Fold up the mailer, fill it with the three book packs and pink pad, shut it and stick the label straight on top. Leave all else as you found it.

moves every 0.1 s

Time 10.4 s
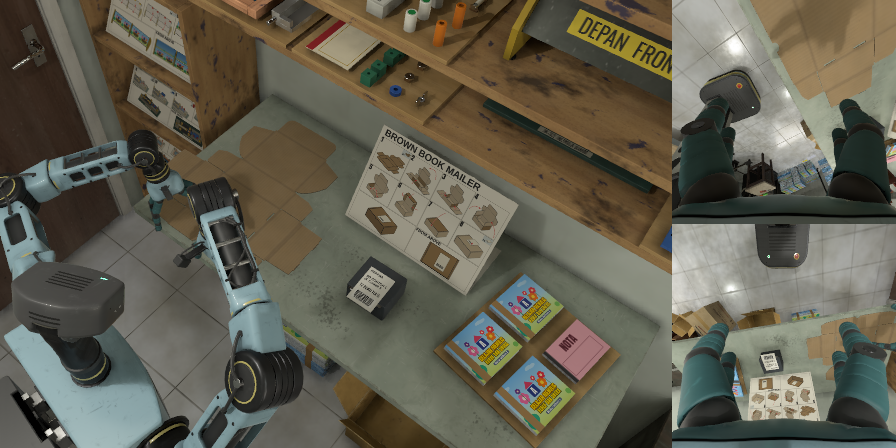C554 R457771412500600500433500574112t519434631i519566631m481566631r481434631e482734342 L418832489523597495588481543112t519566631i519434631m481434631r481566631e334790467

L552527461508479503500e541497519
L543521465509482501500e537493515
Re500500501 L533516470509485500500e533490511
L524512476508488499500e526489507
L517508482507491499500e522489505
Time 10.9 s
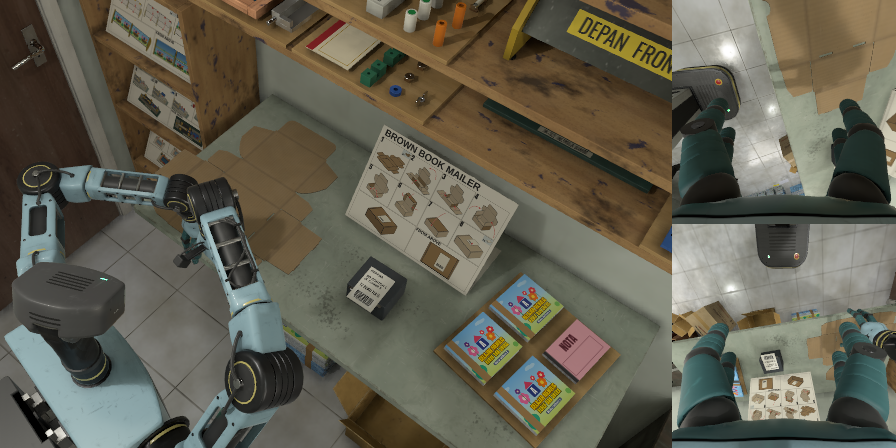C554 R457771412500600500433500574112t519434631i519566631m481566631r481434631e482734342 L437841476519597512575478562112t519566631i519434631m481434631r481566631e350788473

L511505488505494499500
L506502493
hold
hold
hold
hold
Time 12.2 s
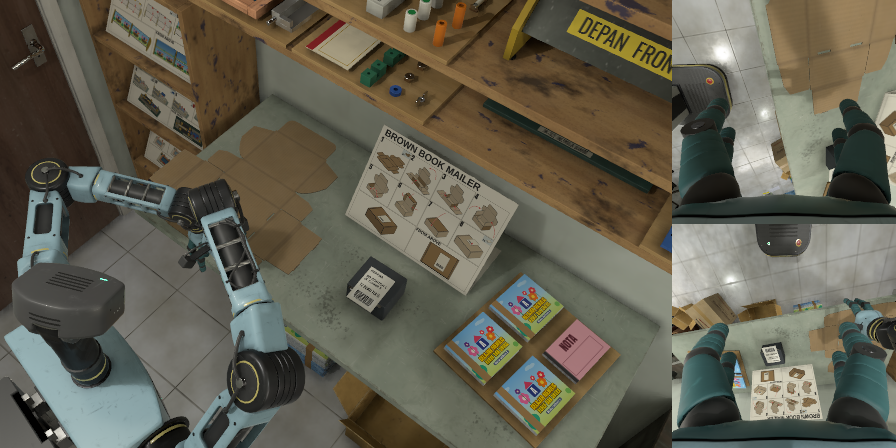C554 R461773415507600504434502575112t519434631i519566631m481566631r481434631e483735343 L440842473519597517572474565112t519566631i519434631m481434631r481566631e353786474

R528514519511502484500e509508504
R531514523514501482500e511509504
R533513527516500480500e512511504
R535511532519498477500e513512505
R534507536522496475500e514514505
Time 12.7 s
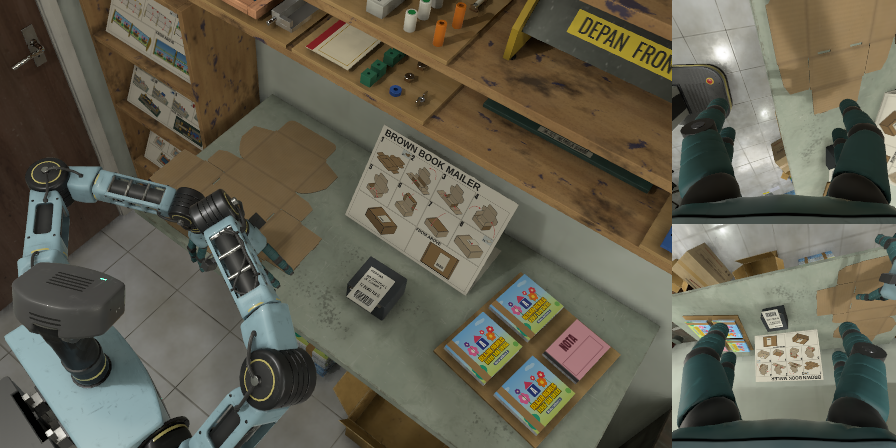C554 R475779428533591524435504576112t519434631i519566631m481566631r481434631e487739344 L440842473519597517572474565112t519566631i519434631m481434631r481566631e353786474

R531502540525493474500e515516505
R525496542528490473500e516518505
R517489544530487473500e517519505
R506482544533482473500e517521504
R492476542534478473500e518523504
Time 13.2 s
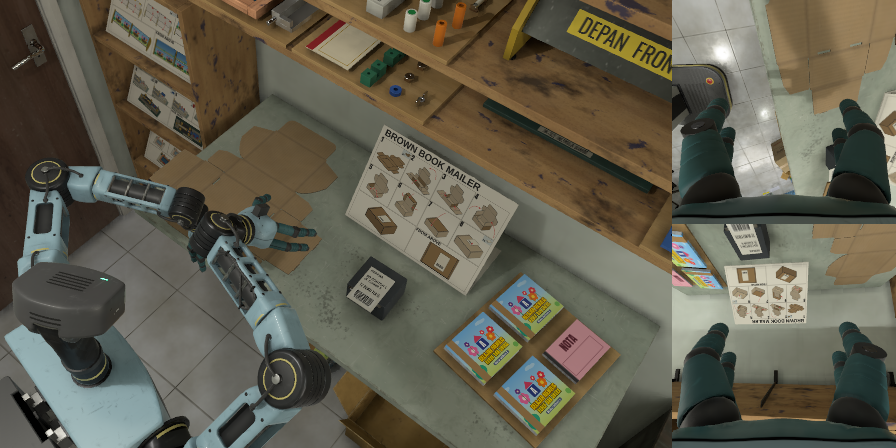C554 R484775447554557562424501565112t519434631i519566631m481566631r481434631e493746347 L440842473519597517572474565112t519566631i519434631m481434631r481566631e353786474

R476470537536474474500e518524503
R461465531537469475500e518526503
R448461522538465477500e519527500
R442457512538460480500e522529493
R444458500536454483500e526530482
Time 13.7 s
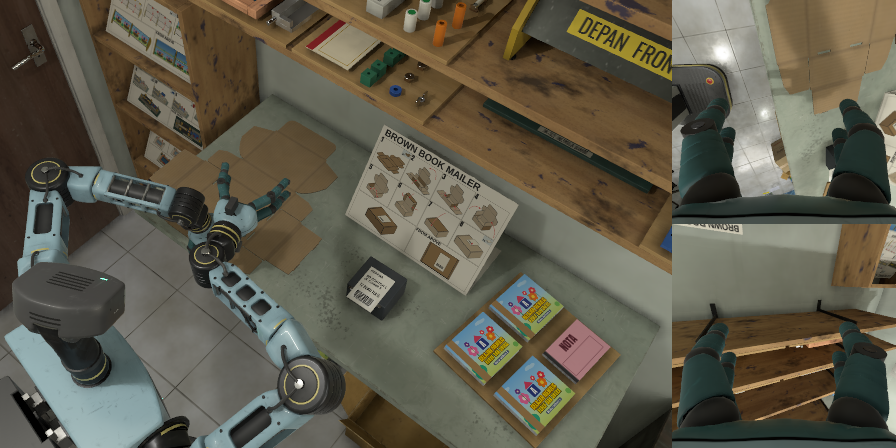C554 R466759460525500597403503525112t519434631i519566631m481566631r481434631e500755348 L439842473519597517572474565112t519566631i519434631m481434631r481566631e353786474

R453470487528450483500e528531472
R463491475517451481500e528531464
R473518466505454477500e525532461
R484546461493460473500e522533459
R498572459483467469500e518531459
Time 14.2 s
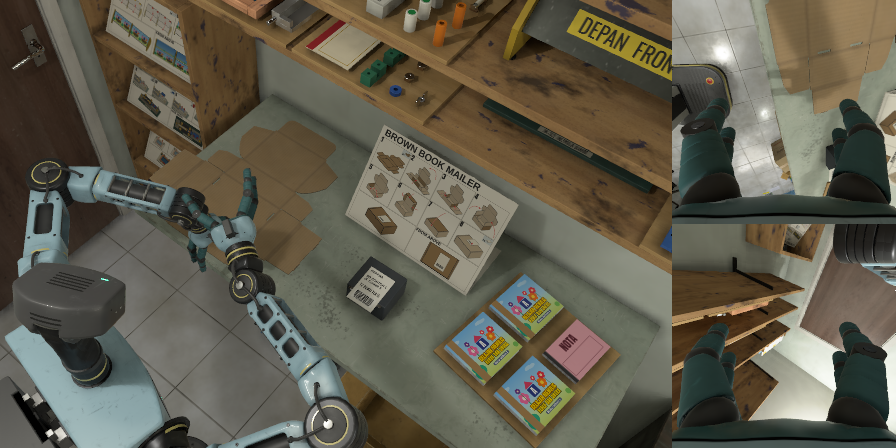C554 R452761449460488591411530464112t519434631i519566631m481566631r481434631e511766334 L440842473519597517572474565112t519566631i519434631m481434631r481566631e353786474

R514591456475474467500e514530459
R533605454467483465500e510527460
R550612450462492465500e507526461
R565611446459500465500e504523463
R576604441458506467500e501519466
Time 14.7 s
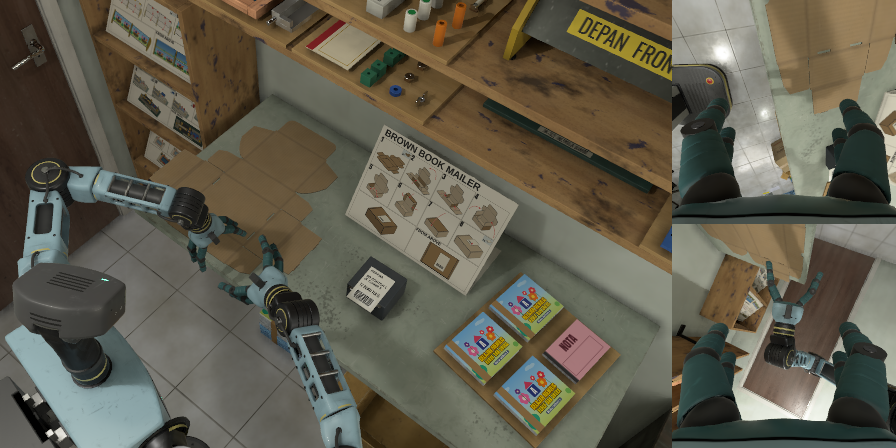C554 R468805430452549573439541432112t519434631i519566631m481566631r481434631e515778317 L440842473519597517572474565112t519566631i519434631m481434631r481566631e353786474

R583592436459512468500e499516468
R584579433460516470500e497511473
R581564432463518473500e497511476
R575550433467520475500e496509479
R567537436471519478500e496507482
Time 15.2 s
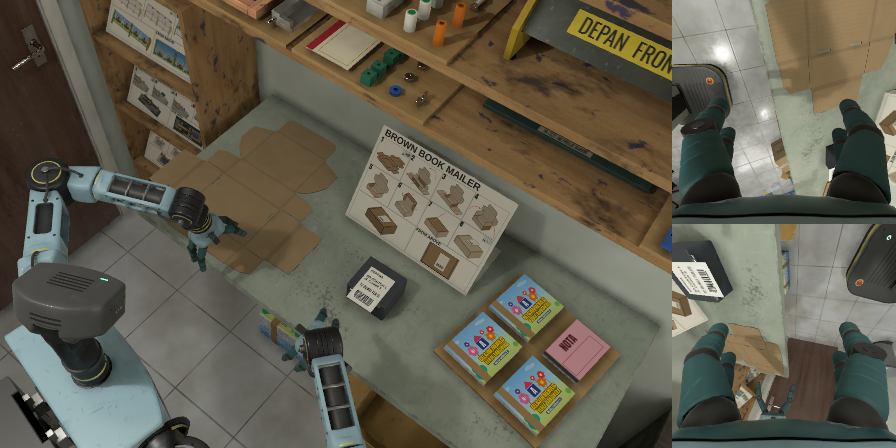C554 R502835403493590543437529428112t519434631i519566631m481566631r481434631e514784304 L440842473519597517572474565112t519566631i519434631m481434631r481566631e353786474

R557528442475518480500e496505485
R546519451480516484500e497504489 Le502498500
R534512461484513487500e498503492
R523506472489509491500e499503497
R512503483493506494500e500502500
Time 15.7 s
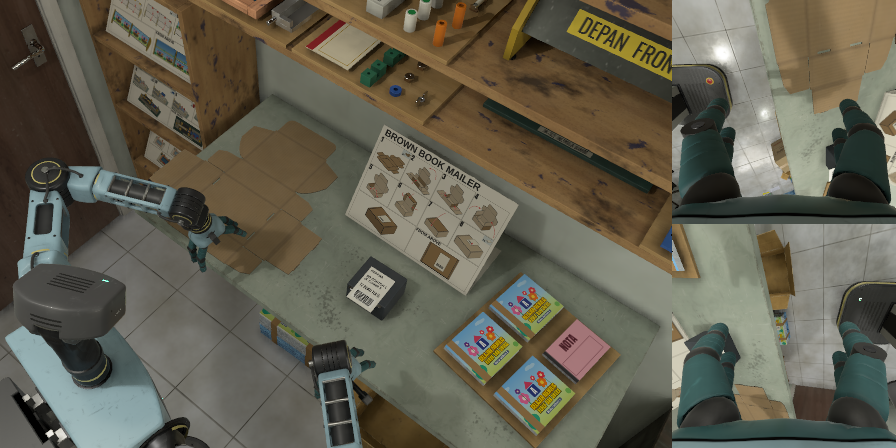C554 R519842386517597520429526435112t519434631i519566631m481566631r481434631e513786298 L440842473519597517572474565112t519566631i519434631m481434631r481566631e353786474

hold
R501500497
hold
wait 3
R499499498
hold
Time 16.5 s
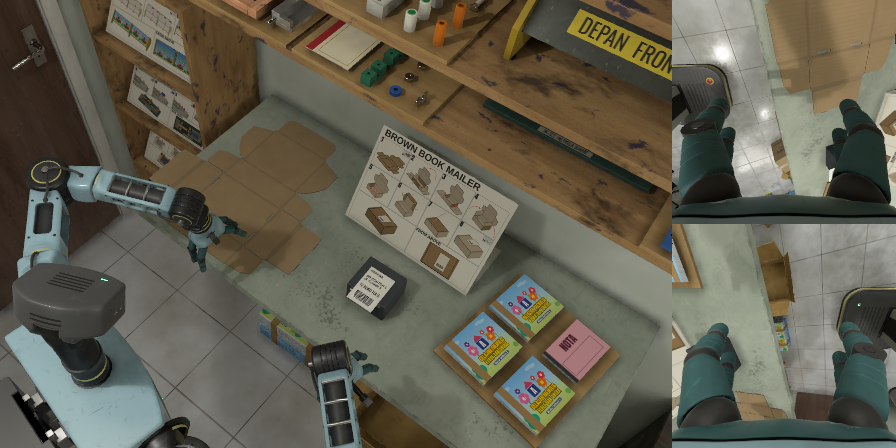C554 R520842384519597517428526435112t519434631i519566631m481566631r481434631e513786298 L440842473519597517572474565112t519566631i519434631m481434631r481566631e353785474

hold
R499499499
hold
hold
B501502501
B503510503
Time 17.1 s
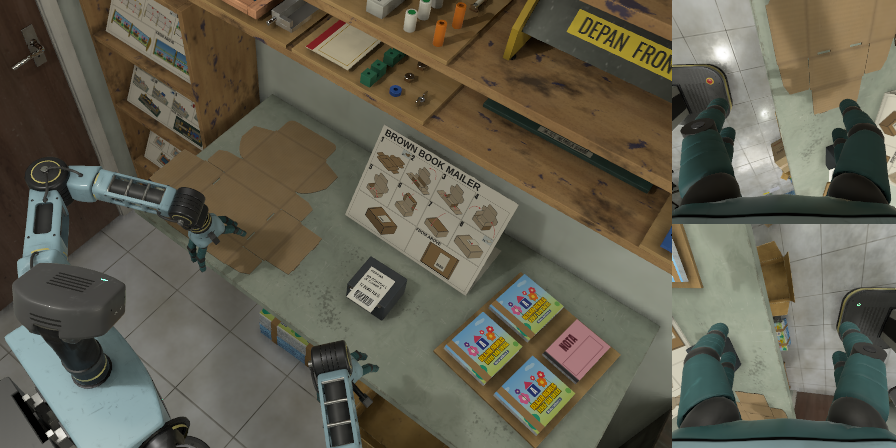C554 R520842384519597517428526435112t519434631i519566631m481566631r481434631e512786298 L440842473519597517572474565112t519566631i519434631m481434631r481566631e353785474

B506521507
B509531510
B512540513
B514549516
B515555518
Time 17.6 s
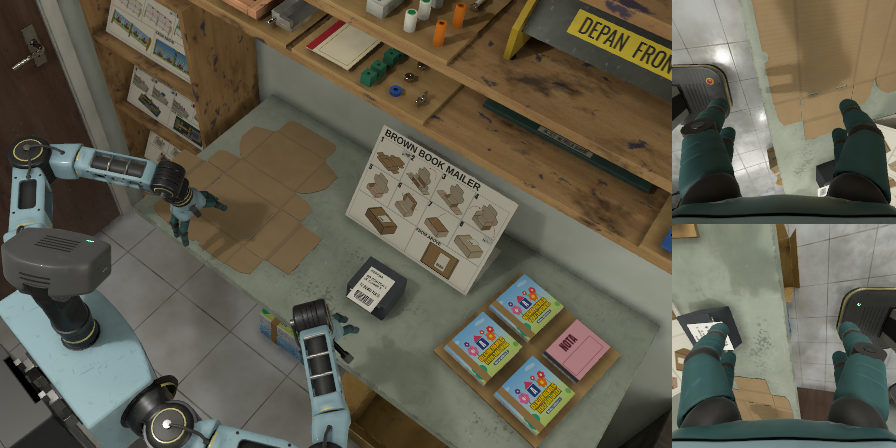C554 R508842411518597518432526432112t519434631i519566631m481566631r481434631e506786321 L423842496518597518569475568112t519566631i519434631m481434631r481566631e339785489

B516559520
B517562521
B517562520
B517561520
B516558519
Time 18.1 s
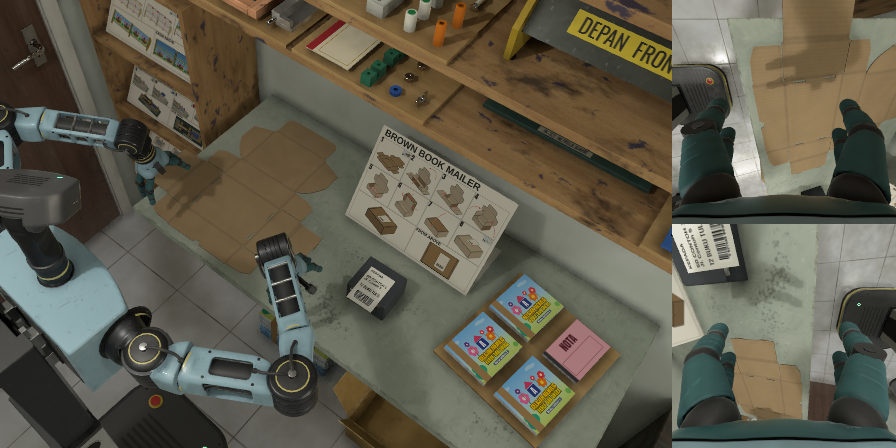C554 R487842450517597520437526427112t519434631i519566631m481566631r481434631e492786360 L396842528517597519563474573112t519566631i519434631m481434631r481566631e313785515

B515552517
B513545515
B510537512
B508527509
B505516506
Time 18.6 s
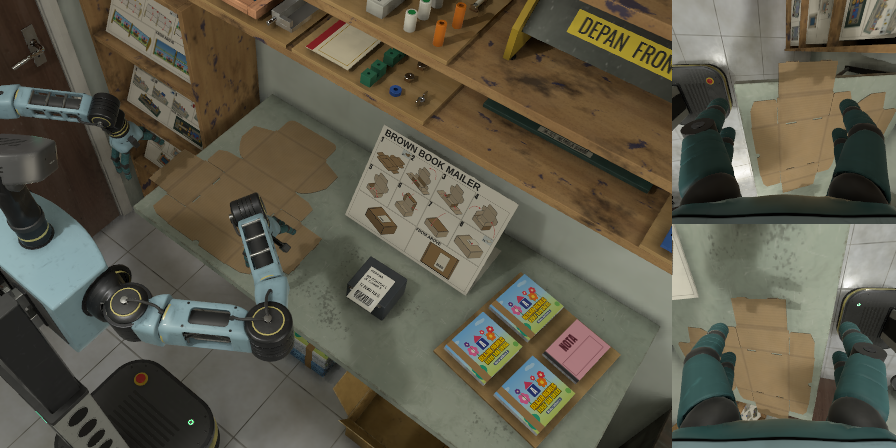C554 R472842474516597520441526424112t519434631i519566631m481566631r481434631e480786386 L377842547516597520560474576112t519566631i519434631m481434631r481566631e293785532

hold
hold
hold
hold
hold
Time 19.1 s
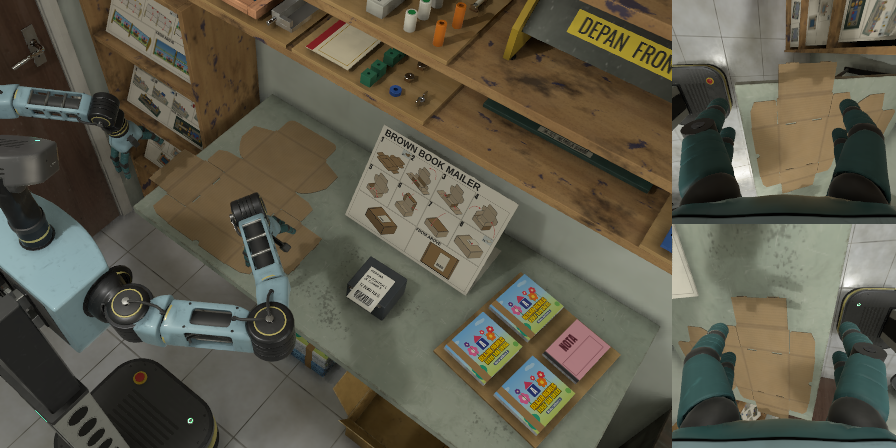C554 R472842473516597521441526424112t519434631i519566631m481566631r481434631e480786388 L377842547515597520559474576112t519566631i519434631m481434631r481566631e292785533

hold
hold
hold
hold
hold
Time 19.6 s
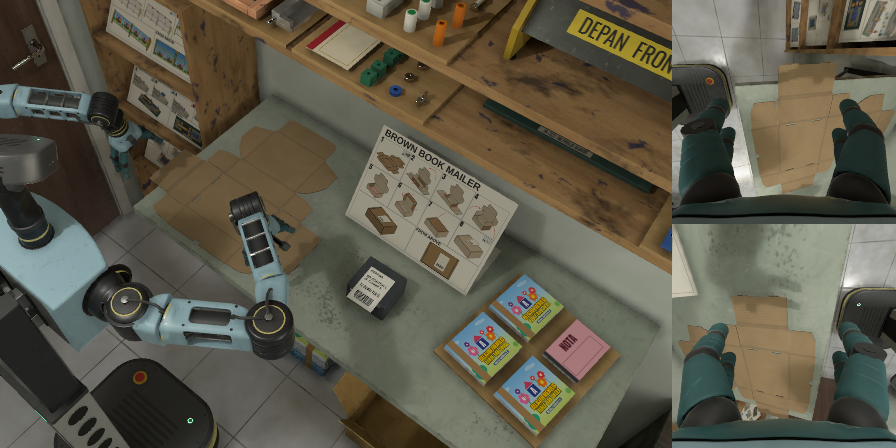C554 R472842474516597521441526424112t519434631i519566631m481566631r481434631e479786388 L377842547516597520559474576112t519566631i519434631m481434631r481566631e292785533

hold
hold
hold
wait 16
R501501502t500501500i500499500m500499500r500501500 L501501502t500499500i500501500m500501500r500499500
R510507516503500498500t500512500i500488500m500488500r500512500 L511507514503500498500t500488500i500512500m500512500r500488500
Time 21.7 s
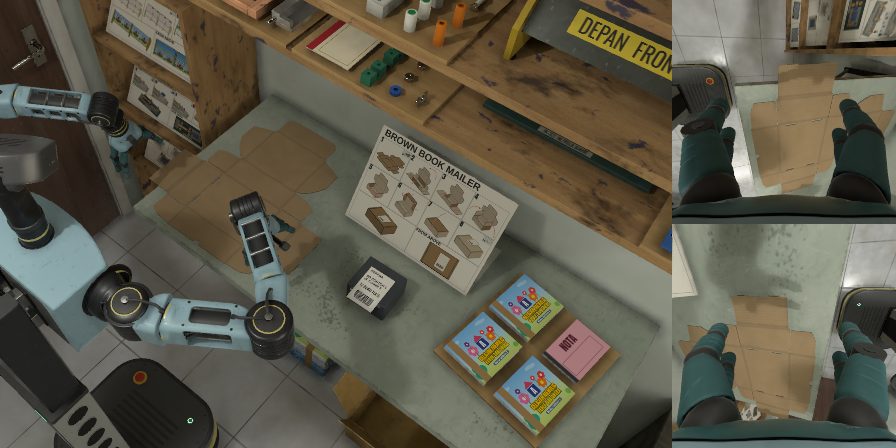C554 R472842474516597521441526424112t519434631i519566631m481566631r481434631e480786388 L377842548516597520559474576112t519566631i519434631m481434631r481566631e292785533

R521514532506500495500 L523514529506500495500
R529520545508500494500t500505500i500496500m500496500r500504500 L533520540508500493500t500495500i500504500m500504500r500496500
R533523550509499493500t500507501i500488502m500488502r500512502 L536523545509499493500t500493501i500512502m500512502r500488502
R533523551510499492500t500502500i500497500m500497500r500503500 L537523546510499492500t500498500i500503500m500503500r500497500
R533523551510499492500t500509501i500487501m500487501r500514501e498511538 L537523546511500492500t500491500i500514501m500514501r500486501
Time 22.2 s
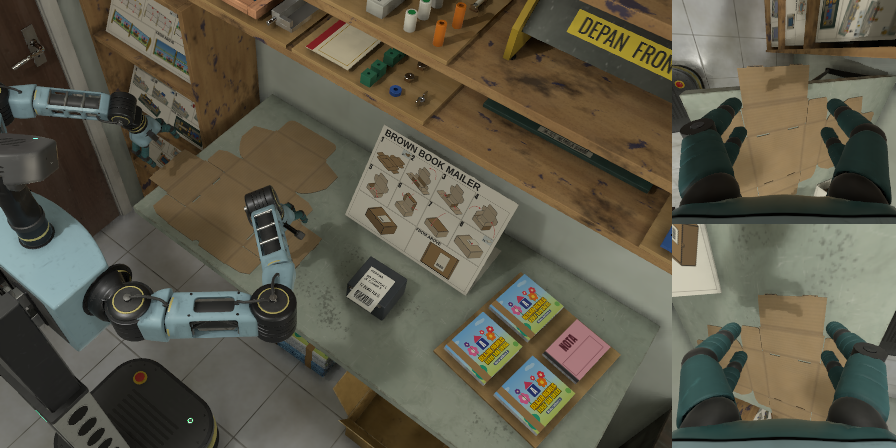C554 R481849489521594528443535426089t519447632i519552633m481552633r481448633e480789400 L388849561521594528557465574089t519553632i519447632m481447632r481553632e302788536

R532522551510500492500t500519500i500471499m500471499r500529499e496512540 L536523545511500492500t500481500i500529499m500529499r500471499
R533522551511500492500t500502500i500497500m500497500r500503500e494513539 L536523546511500492500t500496500i500505500m500505500r500495500
R533523551511500491500t500491499i500512498m500512498r500488498e491516540 L537523546510499491500t500509499i500488498m500488498r500512498
R534523552511500491500i500518498m500518498e488517542 L537523547510500491500t500513499
R533523552510499491500t500494499 L537523546511500491500
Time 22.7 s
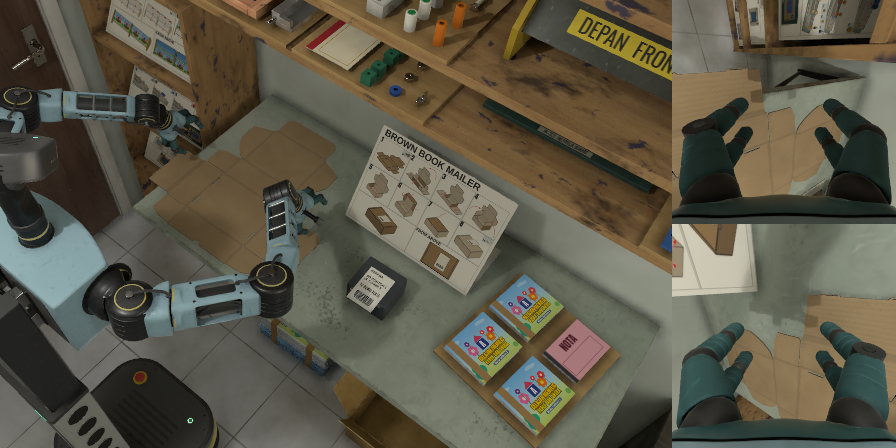C554 R497860514531586541448552432084t519449632i519549632m481549632r481451632e477795416 L405860583531586541552448568083t519551631i519452632m481452632r481548632e316794538

R531522548510499492500 L535522543511500492500
R522514534 L525515530
R511507517505500496500 L513507516
hold
hold
